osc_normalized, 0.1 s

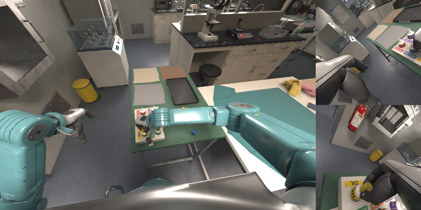R 403 31 886, 0 1 -100, 69 73 0, 14, tips 13 30 124, 20 60 125, 4 59 124. L 378 254 1020, 0 0 -100, -100 0 0, 96, tips 15 12 123, 21 -106 124, 4 -106 125. Base. Head -8 50. Camera 123 -11 1425, 64 -9 -77, -14 -99 0

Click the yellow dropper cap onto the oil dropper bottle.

[0.000, 0.000, 0.015, 0.000, 0.000, 0.000, 1.00, 0.000, 0.000, 0.000, 0.000, 0.000, 0.000, 0.000, 0.000, 0.000, 0.000, 0.000, 0.000, 0.000, 0.000, 0.000, -1.00, 0.000, 0.000, 0.000, 0.000, 0.000, 0.000, 0.000, 0.000, 0.000, 0.000, 0.000, 0.000, 0.000, 0.000]
